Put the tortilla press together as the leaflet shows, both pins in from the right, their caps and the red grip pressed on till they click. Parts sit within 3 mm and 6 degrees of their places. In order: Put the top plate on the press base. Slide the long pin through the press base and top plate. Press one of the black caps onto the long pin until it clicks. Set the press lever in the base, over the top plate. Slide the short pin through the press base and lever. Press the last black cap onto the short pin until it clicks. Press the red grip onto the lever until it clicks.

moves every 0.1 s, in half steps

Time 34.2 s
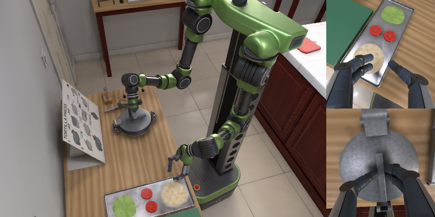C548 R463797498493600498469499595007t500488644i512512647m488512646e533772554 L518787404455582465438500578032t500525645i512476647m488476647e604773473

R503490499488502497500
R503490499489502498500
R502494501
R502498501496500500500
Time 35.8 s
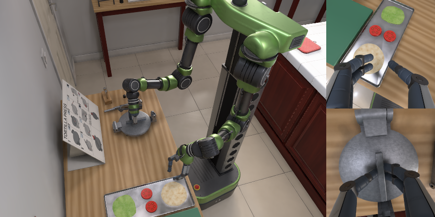C548 R463804497491599505470492595007t500488644i512512647m488512646e534772554 L518787404455582465438500578032t500525645i512476647m488476647e604773473

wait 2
R502498501t500518491i500484493m500486494
Rt500499500i500499500m500499500
Rt500499500i500501500m500501500
Rt500498500i500502500m500503500
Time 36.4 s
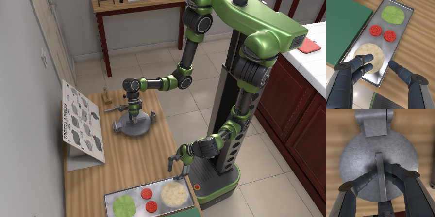C548 R463804497490599505470492595010t500486644i512513647m488514647e534772554 L519787404455582465438500578032t500525645i512476647m488476647e604773473

Rt500497499i500503499m500503499
R503496502t500494500i500507499m500506499
R505474503t500493501m500505500
R503450507500500504500i500505500m500505501
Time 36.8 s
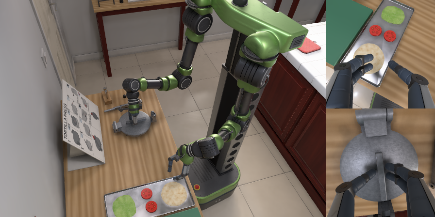C548 R463803497490599505470492595022t500480644i512519646m488519646e534772554 L518787404455582465438500578032t500525645i512476647m488476647e604773472

R485434531495500516500t500495501i500504500m500504501
R465436560489502529500
R445452593485502543500m500502500
R431470610482502552500
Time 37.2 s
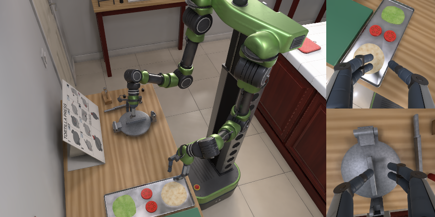C548 R458793505477597500472493596030t500476645i512523646m488523647e536773557 L518787404455582465438500578032t500525645i512476647m488476647e604773472

R425482621480502556500
R422486621480502556500
R420486620481502557500
R422486618481502557500
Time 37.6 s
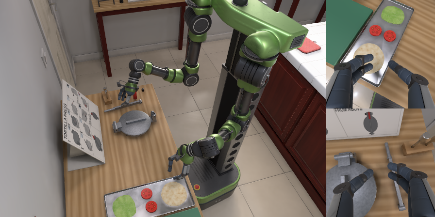C548 R444790525447584489474497597030t500476645i512523646m488523647e548774563 L519787404455582465438500578032t500525645i512476647m488476647e604773472

R424488615482502555500
R430490609483502553500
R442492589487502544500
R458494568489502533500
